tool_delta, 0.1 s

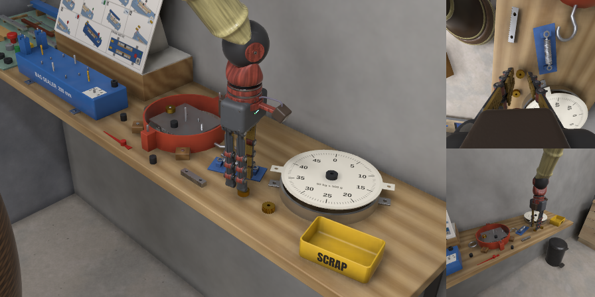R 38 673 936, 0 100 0, 53 0 85, 32. Camera 723, 0 55 84, 100 0 0

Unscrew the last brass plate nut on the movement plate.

R516508465501501538500
